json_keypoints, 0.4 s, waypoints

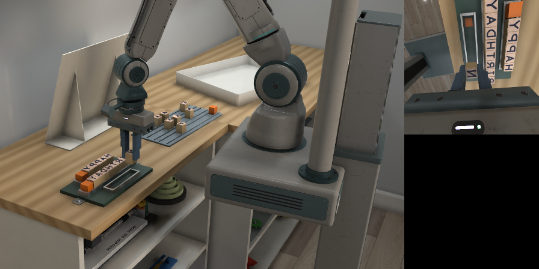R 399 135 877, 0 0 -100, 99 -13 0, 21. Base. Camera -176 1294 1505, 29 -87 -40, -94 -34 5
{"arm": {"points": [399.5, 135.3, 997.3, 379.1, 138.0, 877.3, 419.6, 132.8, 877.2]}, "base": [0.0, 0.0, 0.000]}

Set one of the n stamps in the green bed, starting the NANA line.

{"arm": {"points": [399.6, 134.6, 991.5, 384.3, 136.7, 871.5, 414.9, 132.9, 871.5]}, "base": [0.0, -0.1, 0.000]}
